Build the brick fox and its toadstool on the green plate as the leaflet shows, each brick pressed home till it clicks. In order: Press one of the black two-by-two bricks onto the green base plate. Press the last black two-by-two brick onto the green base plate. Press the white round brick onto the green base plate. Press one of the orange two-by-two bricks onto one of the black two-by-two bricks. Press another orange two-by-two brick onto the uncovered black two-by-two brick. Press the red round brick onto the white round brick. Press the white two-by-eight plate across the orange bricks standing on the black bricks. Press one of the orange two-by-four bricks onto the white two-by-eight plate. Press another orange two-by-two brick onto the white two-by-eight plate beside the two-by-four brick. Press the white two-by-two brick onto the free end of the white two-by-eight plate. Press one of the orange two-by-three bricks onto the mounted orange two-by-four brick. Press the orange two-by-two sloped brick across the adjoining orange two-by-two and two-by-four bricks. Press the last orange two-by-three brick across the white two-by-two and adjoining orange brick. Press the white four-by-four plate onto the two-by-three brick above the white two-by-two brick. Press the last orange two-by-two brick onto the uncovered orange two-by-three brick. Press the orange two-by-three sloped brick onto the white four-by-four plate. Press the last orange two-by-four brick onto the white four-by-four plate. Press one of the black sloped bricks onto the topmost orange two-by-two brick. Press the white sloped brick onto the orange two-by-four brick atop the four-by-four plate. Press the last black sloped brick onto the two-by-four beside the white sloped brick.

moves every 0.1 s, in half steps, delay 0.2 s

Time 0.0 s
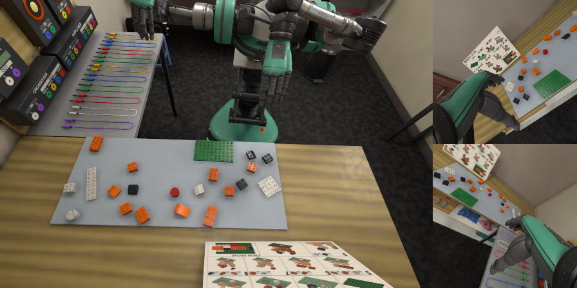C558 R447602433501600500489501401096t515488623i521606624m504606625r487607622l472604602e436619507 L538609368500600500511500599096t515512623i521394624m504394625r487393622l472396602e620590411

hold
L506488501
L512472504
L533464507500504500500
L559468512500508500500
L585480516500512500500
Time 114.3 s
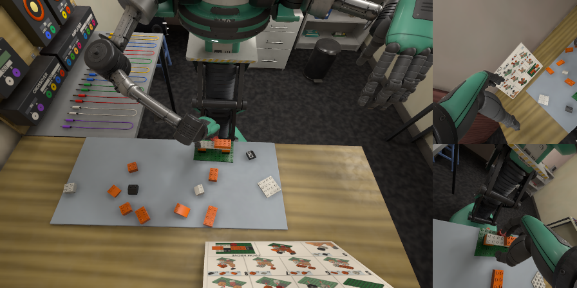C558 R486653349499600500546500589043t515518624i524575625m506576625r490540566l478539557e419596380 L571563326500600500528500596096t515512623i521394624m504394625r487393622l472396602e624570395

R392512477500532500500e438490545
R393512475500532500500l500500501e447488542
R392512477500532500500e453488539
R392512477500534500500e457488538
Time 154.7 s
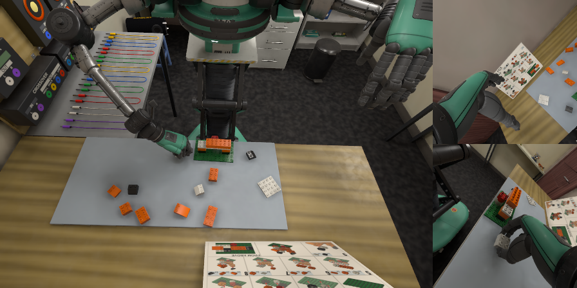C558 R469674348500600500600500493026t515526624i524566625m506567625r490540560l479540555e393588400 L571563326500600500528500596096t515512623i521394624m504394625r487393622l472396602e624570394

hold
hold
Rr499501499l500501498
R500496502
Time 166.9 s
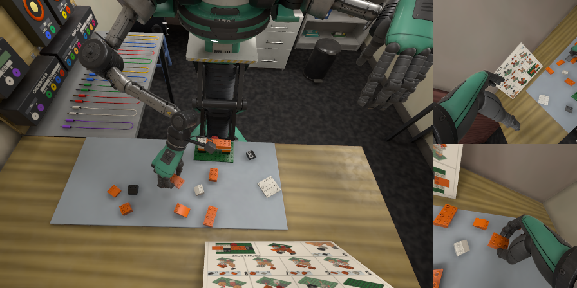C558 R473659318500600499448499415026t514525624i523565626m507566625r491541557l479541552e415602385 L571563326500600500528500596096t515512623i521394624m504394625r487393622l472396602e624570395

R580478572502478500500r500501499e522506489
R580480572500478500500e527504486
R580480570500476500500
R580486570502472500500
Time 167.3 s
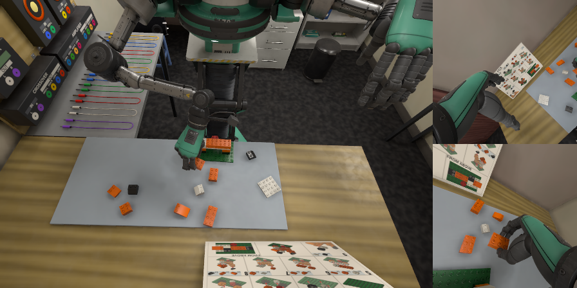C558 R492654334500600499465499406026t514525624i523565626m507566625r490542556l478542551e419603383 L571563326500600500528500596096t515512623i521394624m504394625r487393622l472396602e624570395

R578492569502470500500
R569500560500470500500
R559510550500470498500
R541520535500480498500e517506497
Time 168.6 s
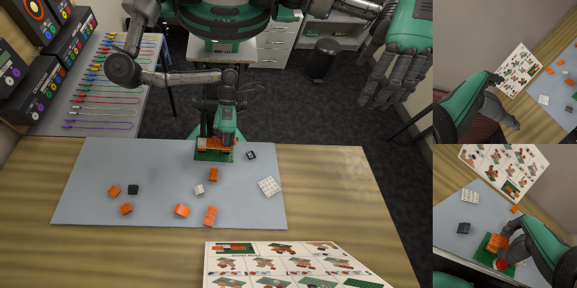C558 R515658354500600499495499400026t514525624i523565626m507566625r490542556l478542551e430608381 L571563326500600500528500596096t515512623i521394624m504394625r487393622l472396602e624570395

R496490499498502488500
R494490499497504481500
R494494499496504477500
R496496499495504479500
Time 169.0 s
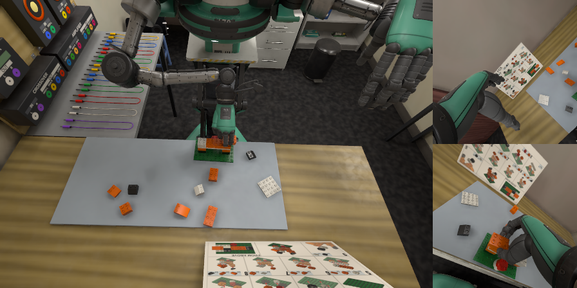C558 R515656354510599498493498400026t514525624i523565626m507566625r490542556l478542551e426608383 L571563326500600500528500596096t515512623i521394624m504394625r487393622l472396602e624570395

R498498500497504483500
R498504500497502491500
R498508500
R500506500
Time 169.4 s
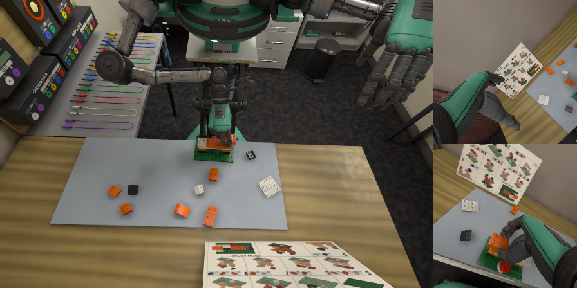C558 R514656354520598495491497400026t514525624i523565626m507566625r490542556l478542551e422609387 L571563326500600500528500596096t515512623i521394624m504394625r487393622l472396602e624570395

hold
hold
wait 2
R500504500502498498500
R500506500503498496500
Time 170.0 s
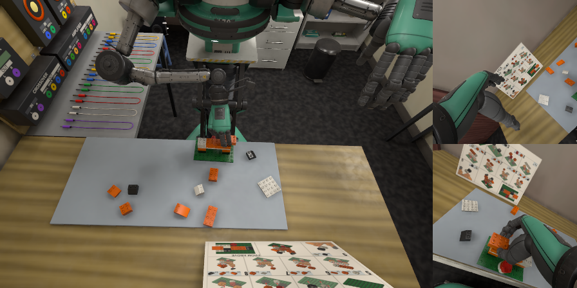C558 R515657354520598495491497400026t514525624i523565626m507566625r490542556l478542551e422610387 L571563326500600500528500596096t515512623i521394624m504394625r487393622l472396602e624570395

R500508500
R500506500
R500506500
R498506500
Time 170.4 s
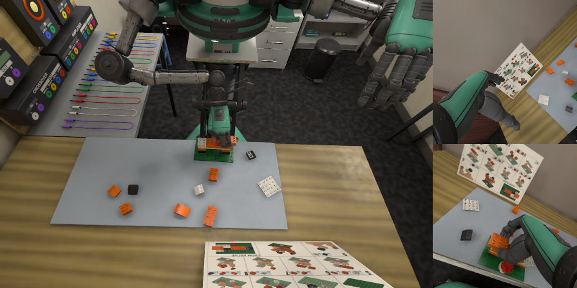C558 R515658354521598496492498400026t514525624i523565626m507566625r490542556l478542551e421610387 L571563326500600500528500596096t515512623i521394624m504394625r487393622l472396602e624570395

hold
hold
R498504500502500500500
hold
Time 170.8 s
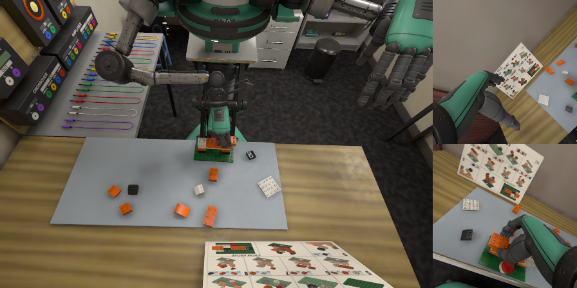C558 R515659354522598496492498400026t514525624i523565626m507566625r490542556l478542551e421610388 L571563326500600500528500596096t515512623i521394624m504394625r487393622l472396602e624570395

hold
R498498500t502525492i499487496m499488495r500501500
R498494500t502527491i499485495m499487494
Rt502528491
R498498500
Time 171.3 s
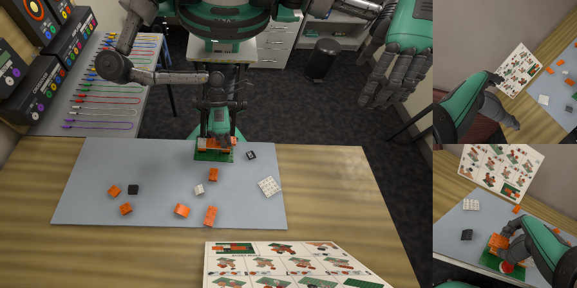C558 R514659354521598497492499400026t514525624i524565626m506566625r490543556l478542551e421610388 L571563326500600500528500596096t515512623i521394624m504394625r487393622l472396602e624570395

R498502500
R498504500e501496496
R498510500e500498498
R498516500e500502502
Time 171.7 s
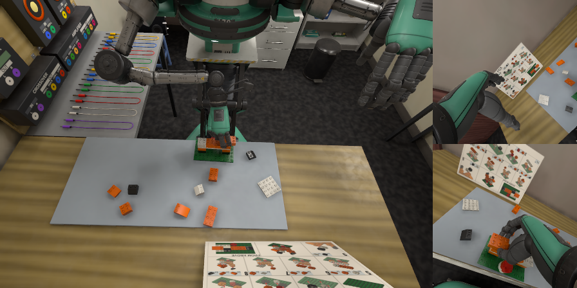C558 R514658353521598497492499400026t513525624i525565625m506566625r490543556l478542551e420609387 L571563326500600500528500596096t515512623i521394624m504394625r487393622l472396602e624570395

R498520500
R498526502
hold
Rt504529490m499488496
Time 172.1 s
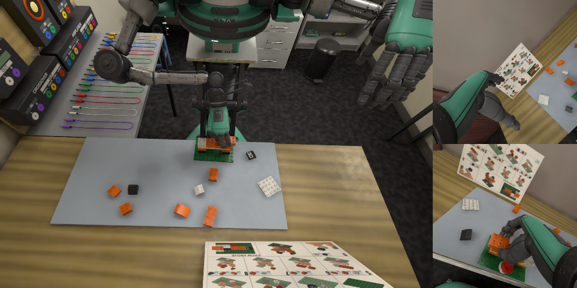C558 R514659353522597496492498400026t513524624i525564625m506566624r490543556l478542551e420609388 L571563327500600500528500596096t515512623i521394624m504394625r487393622l472396602e624570395

hold
hold
R498508500502502502500
R500496500502504502500
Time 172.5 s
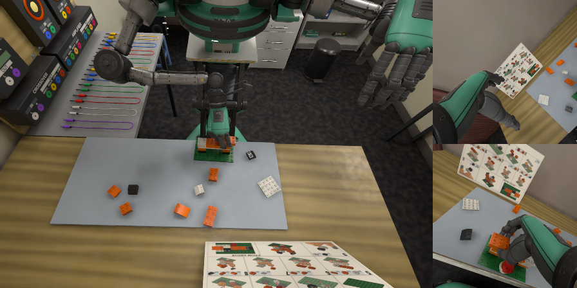C558 R514660353522597496492498400026t514525624i525564625m506566624r490543556l478542551e420610388 L571563327500600500528500596096t515512623i521394624m504394625r487393622l472396602e624570395

R502494500502506500500
R502496500500508500500
R502500500
R500504500
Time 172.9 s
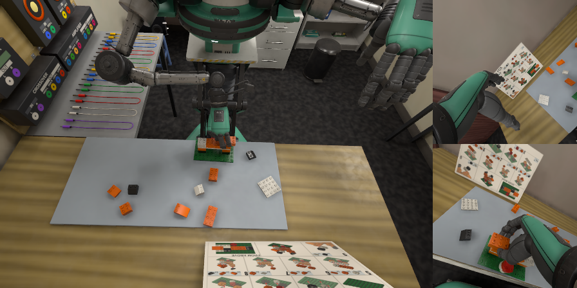C558 R514659353521598496488499401026t513525624i525565625m506566624r490543556l478542551e421610387 L571563326500600500528500596096t515512623i521394624m504394625r487393622l472396602e624570394

R498510500
R498516500
R498520502
R496524501
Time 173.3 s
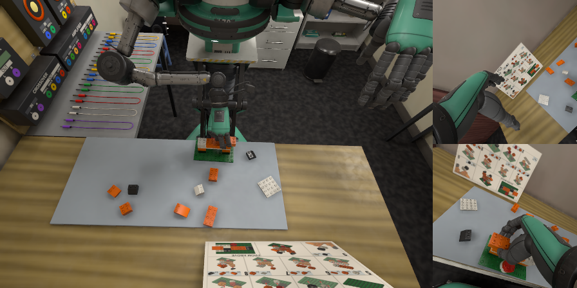C558 R514660353521598496488498401026t514525624i525565625m506566624r490543556l478542551e422611388 L571563327500600500528500596096t515512623i521394624m504394625r487393622l472396602e624570395

hold
hold
hold
R498510500t503522494i497489497m500491497
R500504500t501508498i499496499m500497499
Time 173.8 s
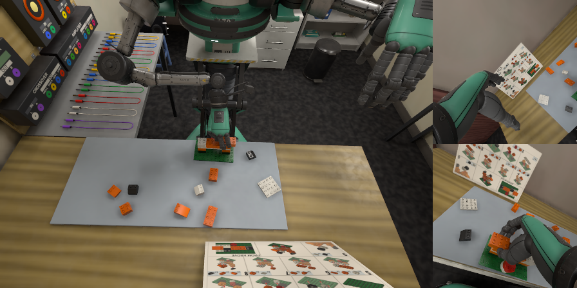C558 R514661353522597495488498401026t514525624i525565625m506566624r490543556l478542551e422611388 L571563327500600500528500596096t515512623i521394624m504394625r487393622l472396602e624570395

R500502500t500499500i500501500m500501500
R500502500t500499500i501501500e501494496
R500500500t500499500i500502500m500502500
R500492500t500498500i500502500m500502500
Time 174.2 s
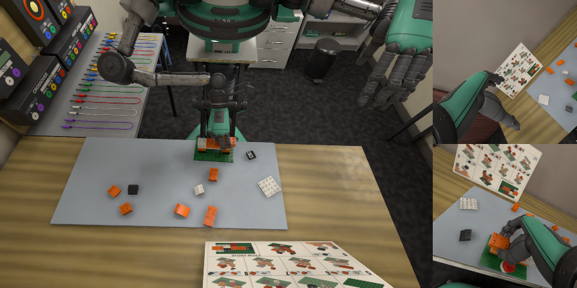C558 R514661353521598496487499401029t514523624i525566625m506567624r490543556l478542551e422611388 L571563326500600500528500596096t515512623i521394624m504394625r487393622l472396602e624570394

R496476499t500495500i500507500m500506500r500499501l500499501
R488460496500502500500t501494500i500508500m500507500r500500503
R470448487502508502500t501497500i499507500r500498506l500499504
R451446478501514506500m500503501r500499504l500499503
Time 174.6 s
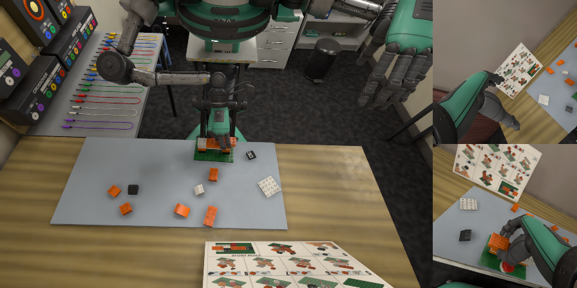C558 R514658353521598496487498401037t514520624i525571625m506572625r490543557l478541551e421609387 L571563326500600500528500596096t515512623i521394624m504394625r487393622l472396602e624570395

R426458468503516509500r500497504l501499506e459466502
R411474463503516509500r500499505e445464513
R403490458501514506500r500499503l501499504e439466525
R401502458501512506500r500500502l500500502e440470533
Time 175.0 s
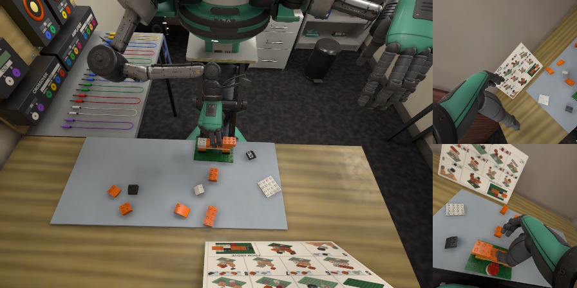C558 R502648348516599495478499402043t514518624i524576625m506576625r490540562l478539556e413603388 L571563326500600500528500596096t515512623i521394624m504394625r487393622l472396602e624570395

R401510458503510505500r500500501e444470535
R403512458501510504500l500500501e450472536
R403514458501510504500e455474537
R403516458501510504500e462474534
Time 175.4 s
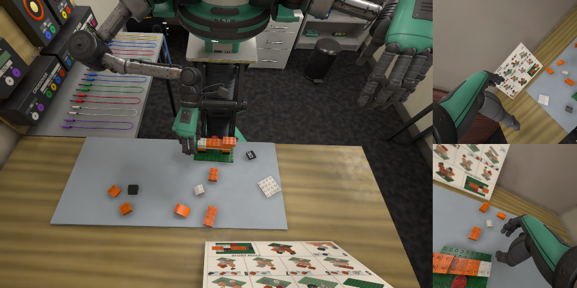C558 R481649339512599496470500405043t515518624i524576625m506576626r490540565l479539559e401597395 L571563326500600500528500596096t515512623i521394624m504394625r487393622l472396602e624570394

R401518458501510504500
R403518458501510504500
R403516458501510506500
R403516458501510504500
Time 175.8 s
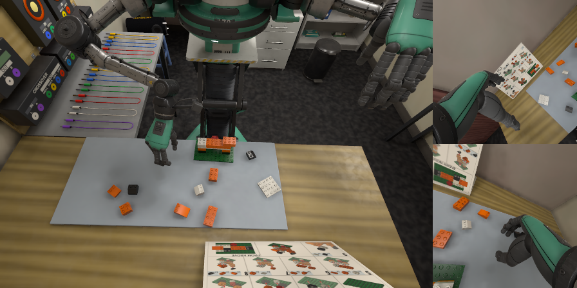C558 R461653330509599496463500407043t515518624i524576625m506576626r490540566l479539560e394592402 L571563326500600500528500596096t515512623i521394624m504394625r487393622l472396602e624570395

R403518458503510505500
R403518460503510505500
R405520460503510507500e493488505
R407522461501512506500e498492498
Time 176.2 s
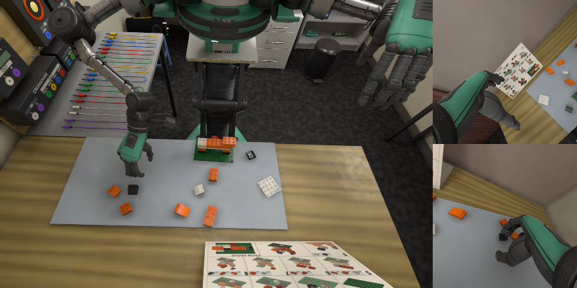C558 R440656321506600497456500410043t515518624i524576625m506576626r490540566l479539560e391589406 L571563326500600500528500596096t515512623i521394624m504394625r487393622l472396602e624570395

R415524462501514506500
R424524468503514505500
R443524475503510505500
R460522481
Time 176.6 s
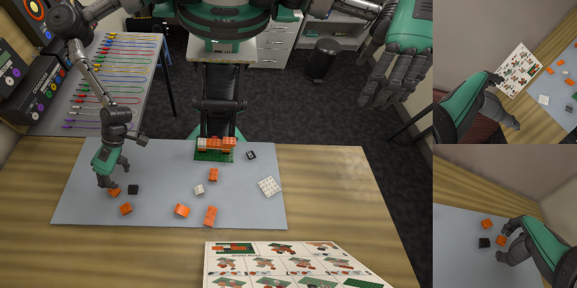C558 R419662312501600500447500415043t515518624i524576625m506576626r490540566l479539560e391589405 L571563326500600500528500596096t515512623i521394624m504394625r487393622l472396602e624570394

R477518490
R490512496
hold
hold
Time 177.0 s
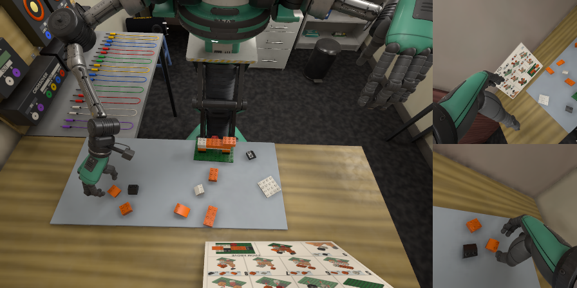C558 R414666309500600500446500416043t515518624i524576625m506576626r490540566l479539560e392590404 L571563326500600500528500596096t515512623i521394624m504394625r487393622l472396602e624570394

hold
hold
hold
R500522500
R502546500500498500500
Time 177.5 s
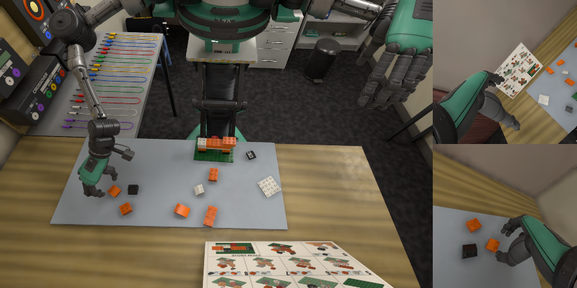C558 R414666309500600500446500416043t515518624i524576625m506576626r490540566l479539560e392590404 L571563326500600500528500596096t515512623i521394624m504394625r487393622l472396602e624570394

R502554500
R502544500
R500532502
R502520502
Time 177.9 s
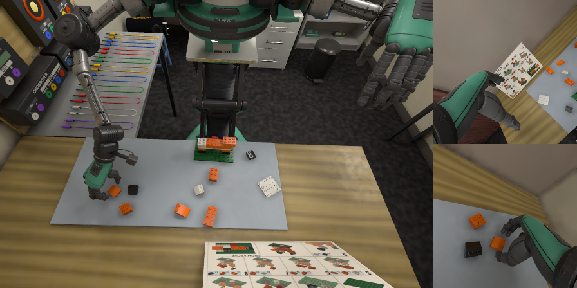C558 R414676309500600500446500416043t515518624i524576625m506576626r490540566l479539560e394594403 L571563326500600500528500596096t515512623i521394624m504394625r487393622l472396602e624570394

R500508500
hold
hold
hold
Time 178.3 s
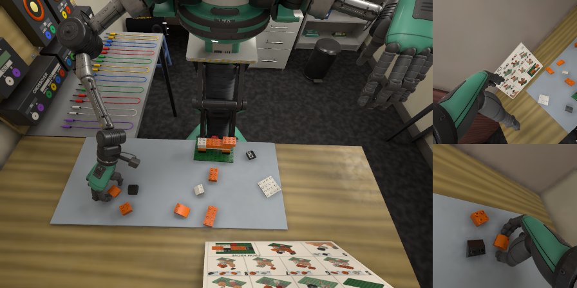C558 R414678309500600500447500416043t515518624i524576625m506576626r490540566l479539560e395596402 L571563326500600500528500596096t515512623i521394624m504394625r487393622l472396602e624570394

R500500500t500505501i500495500m500495500
R500502500
Ri500495500m500494500
Rt500505500i500495500m500494500
Rt500506500i500495500m500494500
Rt500506500i500495500m500494500
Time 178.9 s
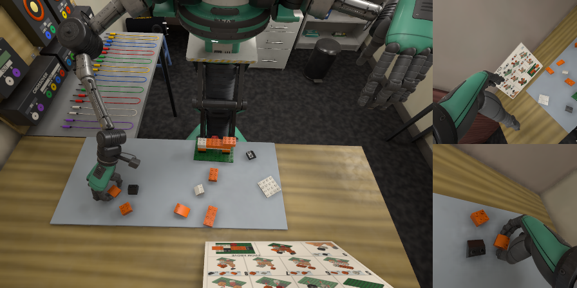C558 R414679309500600500446500416033t515522625i524571625m506570626r490540566l479539560e395596402 L571563326500600500528500596096t515512623i521394624m504394625r487393622l472396602e624570394

Rt500502499i499499500m500498499
R502496502t501511497i499495499m500495498r500500499l500500499
R505480505t502520494i499492497m499491496r500500497l501500497
R515464508500498500500t502525492i499489496m499489495e487480506
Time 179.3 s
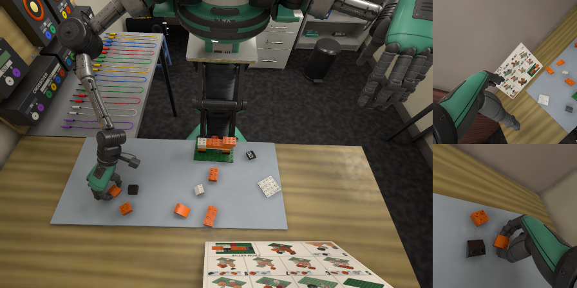C558 R414678309500600500447500416028t515524625i524568626m506567626r490540566l479539560e395596402 L571563326500600500528500596096t515512623i521394624m504394625r487393622l472396602e624570394

R536452518500490500500r500500497e484474510
R558450528500484500500i498488497m500488496r500500497l501500497
R575452536500482500500
R586462544500482500500r500500497
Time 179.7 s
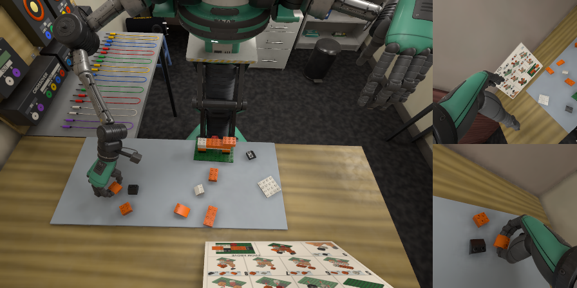C558 R421670313500600500452500412026t515526624i524567625m506567625r490540562l479539556e392591404 L571563326500600500528500596096t515512623i521394624m504394625r487393622l472396602e624569395

R592468547500484500500t502523493r500500497l500500498
R592472547500486500500
R594476546500486498500
R594478546502488498500m499488495r499501498l500501499e511506482
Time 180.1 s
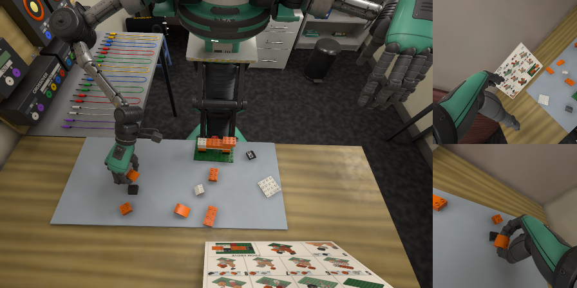C558 R439662323499600499462499407026t515526624i523567625m507567626r491540559l479539553e391591406 L571563326500600500528500596096t515512623i521394624m504394625r487393622l472396602e624570395

R594480548502488500500
R594478548500488500500
R596478548500488500500r500501499l500501499
R594478548502488500500
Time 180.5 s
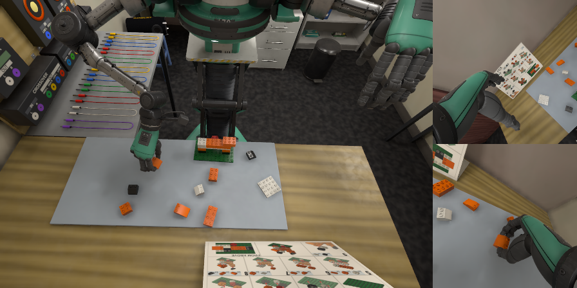C558 R459658333500600499471499404026t515526624i523567625m506567625r490540557l479540552e395594402 L571563326500600500528500596096t515512623i521394624m504394625r487393622l472396602e624570394

R594480548502486500500e538520464
R596482548500486498500r500502499l500501499e543520462
R596484548500486498500e549524461
R594490548500484500500e555526462
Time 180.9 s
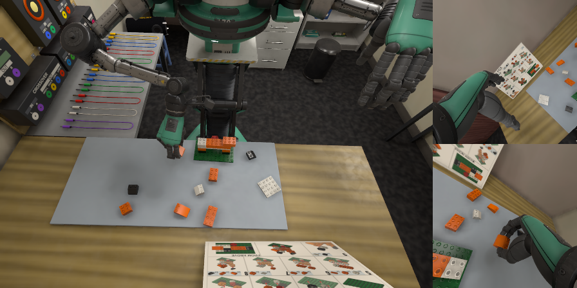C558 R476654341500600500479499402026t515526624i523567625m506567625r490541557l478541552e402598394 L571563326500600500528500596096t515512623i521394624m504394625r487393622l472396602e624570395

R586500544500482500500
R577508539500482500500
R556520529502486500500
R536526518
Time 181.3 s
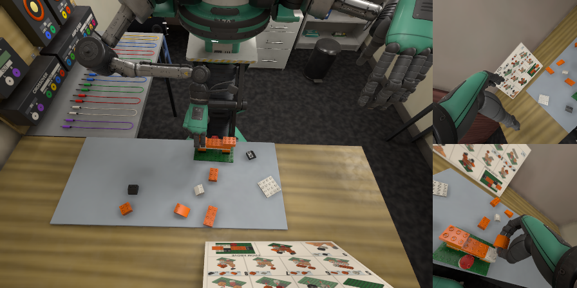C558 R495653351500600499491499400026t515526624i523567625m506567625r490543556l478542551e414604388 L571563326500600500528500596096t515512623i521394624m504394625r487393622l472396602e624570395

R515524508
R506516503
hold
hold
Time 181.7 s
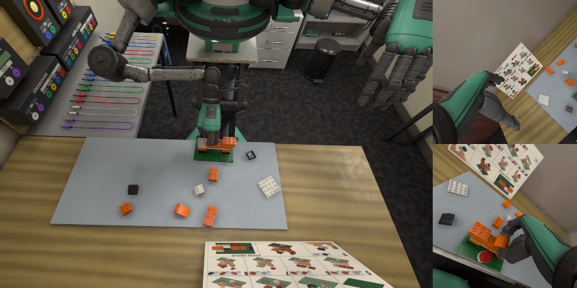C558 R502657355500600500495500400026t515526624i523567625m506567625r490543556l478542551e418607387 L571563326500600500528500596096t515512623i521394624m504394625r487393622l472396602e624570395

hold
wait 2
R500506498498496498500
R502512498499494496500
R502512498
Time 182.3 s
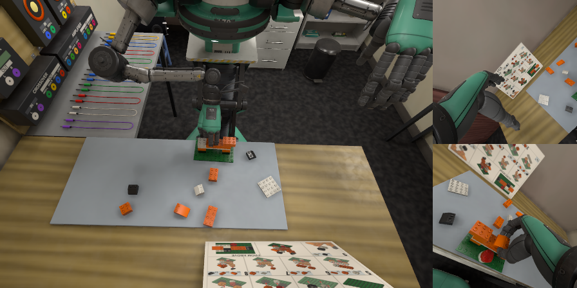C558 R502658354500600500495500400026t515526624i523567625m506567625r490543556l478542551e417607388 L571563326500600500528500596096t515512623i521394624m504394625r487393622l472396602e624570395

R500506500
R500504500
R498506500
hold
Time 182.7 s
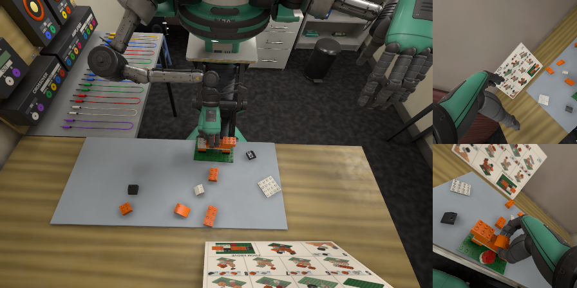C558 R502660354502600500498500400026t515526624i523567625m506567625r490543556l478542551e416608389 L571563326500600500528500596096t515512623i521394624m504394625r487393622l472396602e624570395

hold
Rt501523493
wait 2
R498508500t501528491i499486496m500486495
R498514500t502529490m500486494
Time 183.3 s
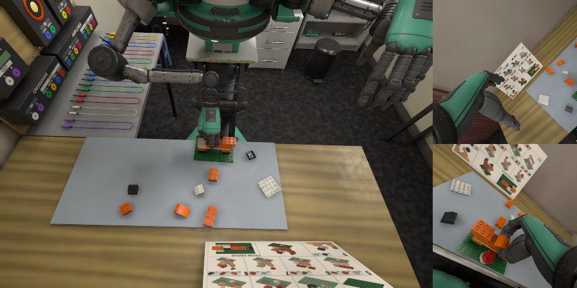C558 R502660354502600500498500400026t515526624i523567625m506567625r490543556l478542551e416608389 L571563326500600500528500596096t515512623i521394624m504394625r487393622l472396602e624570395

R498520500
R498522500
R496520499m499486495
Rt504530489i498486496
